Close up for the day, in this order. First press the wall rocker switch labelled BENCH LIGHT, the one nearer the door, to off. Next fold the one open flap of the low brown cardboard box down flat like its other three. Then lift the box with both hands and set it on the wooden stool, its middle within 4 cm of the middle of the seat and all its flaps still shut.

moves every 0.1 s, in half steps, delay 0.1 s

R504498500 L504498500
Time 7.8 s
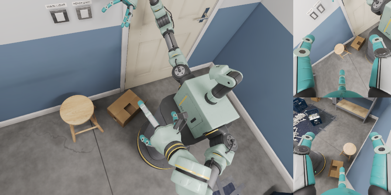C563 R483656438454559434441536572142t500418647i571541647m429541647e553677475 L523639298476560576596503528142t500582647i571459647m429459647e562664226

Rt500508503i497498502m503498502
Rt500537510i482491507m517490507
Rt500569507i462482510m536479510
R503496497t500590489i451476507m546473507 L503498497
Rt500577476i458479502m542475502
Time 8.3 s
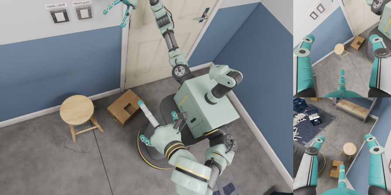C563 R483656439454559434441536572079t500469657i547530655m451528655e553677475 L523639298476560576596503528142t500582647i571459647m429459647e562664226

Rt500545479m526484499
Ri493497499m506496500
Rt500505496i498499499m501499499
Rt500494504i496496492m508496491
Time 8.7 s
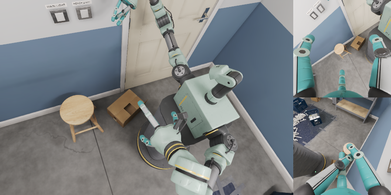C563 R483656438454559434441536572032t500529634i516514656m481510656e553677475 L523639298476560576596503528142t500582647i571459647m429459647e562664226

Rt500481511i496494474m507497474
Rt500473513i500496459m500501458
Rt500479508i506500465m495503465
Rt500484507i504504476m496505478
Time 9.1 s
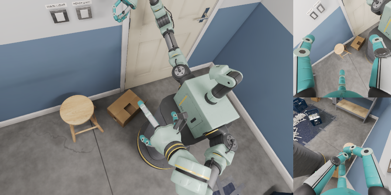C563 R483656438454559434441536572014t500520639i512506634m488504633e553677475 L523639298476560576596503528142t500582647i571459647m429459647e562664226

Rt500492503i503503492m497503493
Rt500496501i502502497m497502497
Ri501501497m498501496
R496504500500502506500
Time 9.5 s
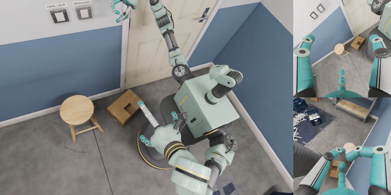C563 R483656438454559434441536572010t500502646i516509611m484509612e553677475 L523639298476560576596503528142t500582647i571459647m429459647e562664226

R479510498499504517500m500500498e490536502
R467514495496504524500e491540505
R466512494492504525500e511534509
R468512493482504523500e531528513
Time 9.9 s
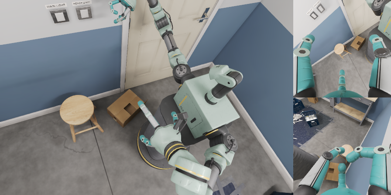C563 R480658438448554434440532573009t500500647i516510608m483509608e552682475 L523639298476560576596503528142t500582647i571459647m429459647e562664226

R470512494476504522500e541522515
R472512495470504520500e550518514
R469512496459506522500
R466514499446508521500
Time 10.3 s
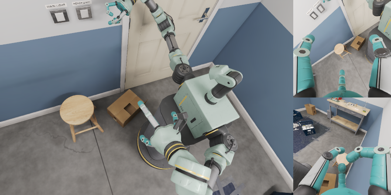C563 R473660437440537429437532570009t500500647i516510608m483509608e559687478 L523639298476560576596503528142t500582647i571459647m429459647e562664226

R467512502435508516500
R467510506430510512500
R471510507427510504500
R475510509423508492500
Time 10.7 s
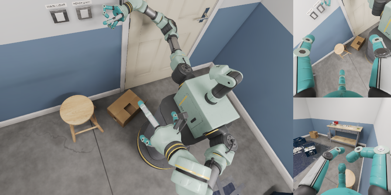C563 R466662437434501425435550558009t500500647i516510608m483509608e567695479 L523639298476560576596503528142t500582647i571459647m429459647e562664226

R482510508421498472500
R486508507418488453500
R490506504417480440500
R492506503418474432500
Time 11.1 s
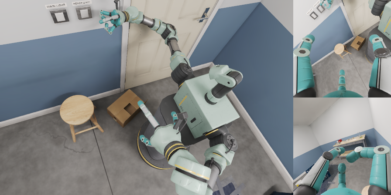C563 R461664439431474432446581524009t500500647i516510608m483509608e568703479 L523639298476560576596503528142t500582647i571459647m429459647e562664226

R495506502421472429500
R495506502424470428500
R495504502425468426500
R496504500425468426500
